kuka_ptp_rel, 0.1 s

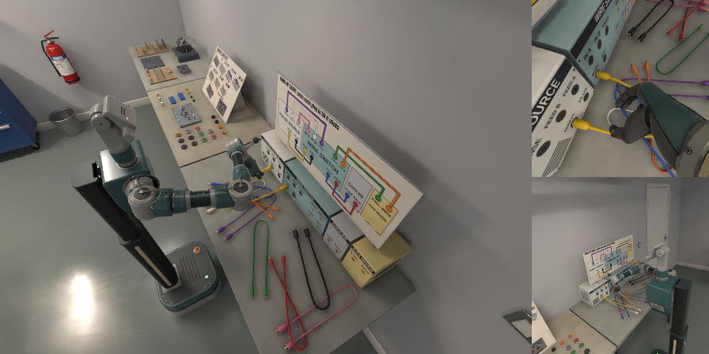R joints 83 21 -93 94 -123 97 -2, 598 -1 983, 47 32 -82, 0 -93 -37, 39, tips 15 20 124, 24 74 125, 7 74 125, -10 40 66, -22 39 59. Torso joints 742. Base. Camera 195 -817 1979, 31 57 -76, 88 -48 1

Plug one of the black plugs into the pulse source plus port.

PTP_REL {A1 0.02, A2 0.01, A3 0.00, A4 0.13, A5 0.00, A6 0.08, A7 0.10}
GRIP(39.5)
SET_base({forward 10.4, left -21.1, turn_left 0.05})
